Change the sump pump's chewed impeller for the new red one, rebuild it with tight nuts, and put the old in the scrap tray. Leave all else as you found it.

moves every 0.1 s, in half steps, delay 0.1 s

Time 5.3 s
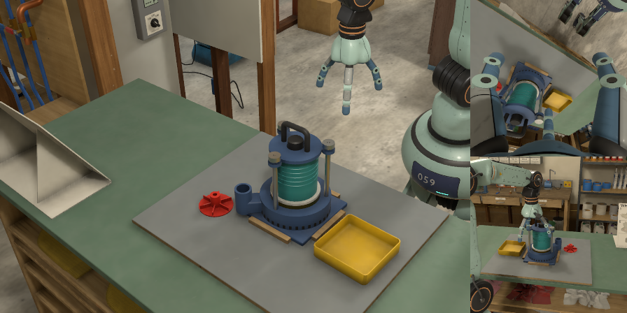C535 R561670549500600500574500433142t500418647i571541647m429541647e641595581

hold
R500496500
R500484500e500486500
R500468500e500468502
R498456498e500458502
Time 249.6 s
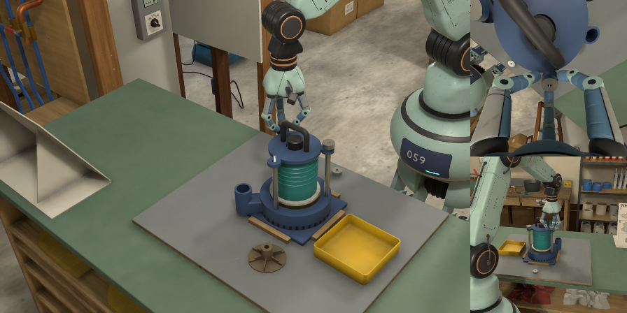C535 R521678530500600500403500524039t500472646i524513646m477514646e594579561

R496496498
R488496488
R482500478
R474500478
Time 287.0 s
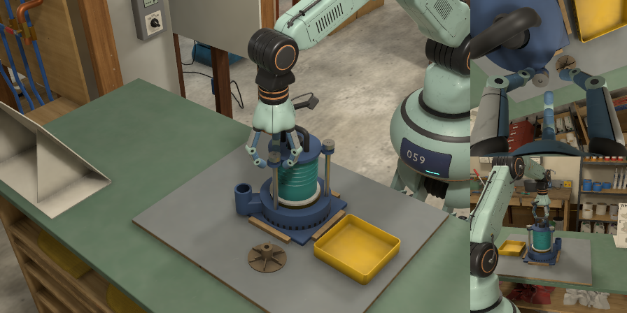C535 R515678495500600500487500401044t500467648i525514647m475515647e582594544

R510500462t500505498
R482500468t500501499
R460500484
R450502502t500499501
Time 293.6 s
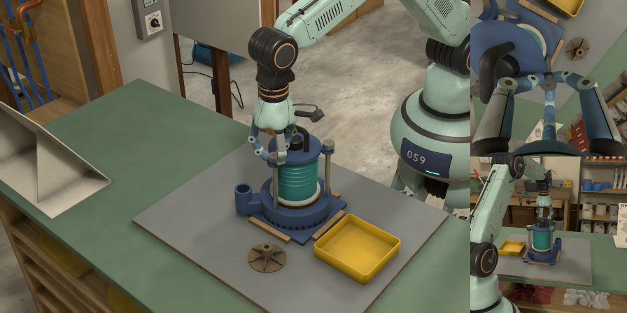C535 R514678498500600500424501434019t500483645i516505645m485512646e583592545

R498500502500482500500t500498500i502501500m499501500
R498500502500490500500t500496500i503502500m497502500
R498492502t500490500i508506500m491504500
R500474500t500488500i509509500m490504500
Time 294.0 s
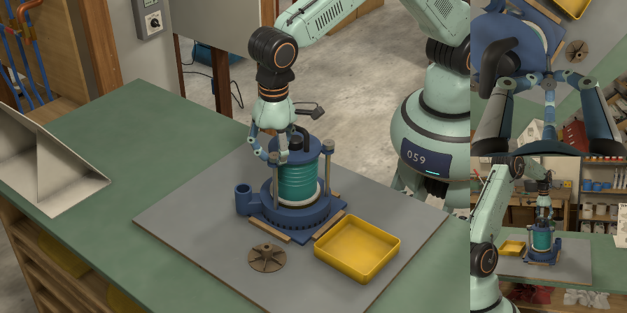C535 R514678499500600500431501427026t500480646i519507646m483513646e583592546

R500458496498498500500t500493500i506508500m494501500
R498454486498492500500t500498500i502504500
R490466468500486500500i500501501m500499500
R483486440502478500500
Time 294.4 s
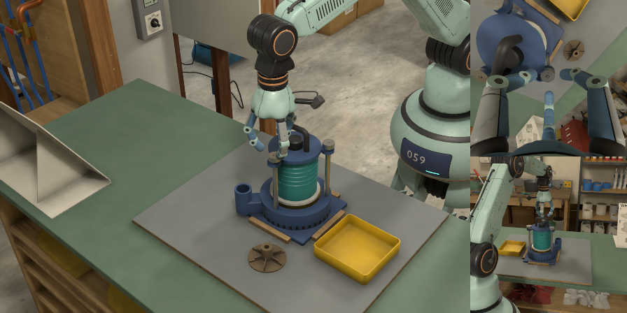C535 R513671497500600500433500426043t500471646i526515646m475515646e584591546

R479516422500472500500
R477546418500468500500t500500501
R481570430500466500500
R484588446500466500500
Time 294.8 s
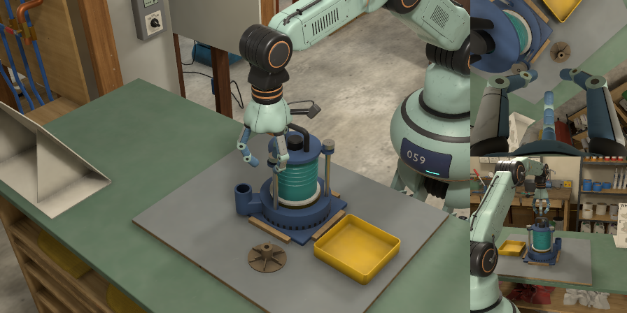C535 R509673483500600500449501414042t500471646i526514647m475515646e577604536

R488598462498466502500
R492604474498466502500
R496600486498470500500
R498594494500478500500
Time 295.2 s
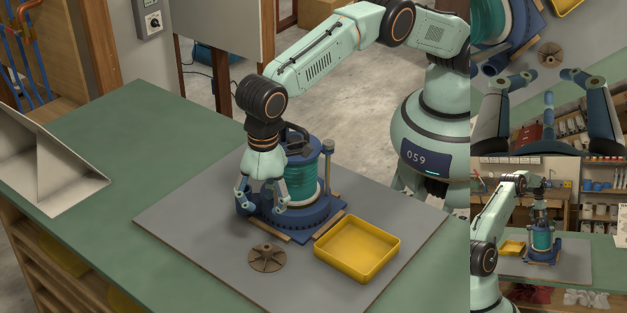C535 R507694473500600500473500404042t500471647i526514647m475515646e572617529

R500576498500488502500
R500552500
R500528500
hold
